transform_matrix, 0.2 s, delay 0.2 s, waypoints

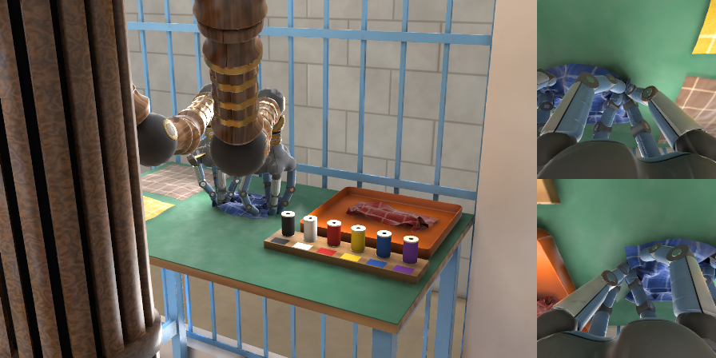R 659 56 1, 1 0 -100, 70 71 1, 0, tips 0 -6 182, 46 0 179, -1 8 182, -16 0 181. L 650 223 1, 1 0 -100, -72 70 -1, 0, tips 0 7 180, 19 3 171, 7 -13 180, -6 -4 182. Base. Camera -643 -750 618, 80 50 -33, 52 -85 -2
right matrix: -0.714 0.700 0.010 0.659 0.700 0.715 -0.001 0.056 -0.008 0.006 -1.000 0.001; gripper: 0.000; thumb: 0.000 -0.006 0.182; index: 0.046 0.000 0.179; middle: -0.001 0.008 0.182; ring: -0.016 0.000 0.181
left matrix: -0.698 -0.716 0.010 0.650 -0.716 0.698 0.002 0.223 -0.008 -0.006 -1.000 0.001; gripper: 0.000; thumb: 0.000 0.007 0.180; index: 0.019 0.003 0.171; middle: 0.007 -0.013 0.180; ring: -0.006 -0.004 0.182
base: 0.000 0.000 0.000

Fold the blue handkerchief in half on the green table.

right matrix: -0.715 0.699 0.005 0.658 0.699 0.715 -0.003 0.056 -0.005 0.002 -1.000 -0.006; thumb: 0.000 -0.002 0.180; middle: 0.000 0.001 0.179; ring: -0.002 0.000 0.181
left matrix: -0.699 -0.715 0.009 0.649 -0.715 0.699 0.003 0.223 -0.008 -0.004 -1.000 -0.004; thumb: 0.000 -0.022 0.160; index: 0.001 0.000 0.161; middle: 0.000 0.027 0.150; ring: 0.038 0.000 0.151
base: 0.000 0.000 -0.001
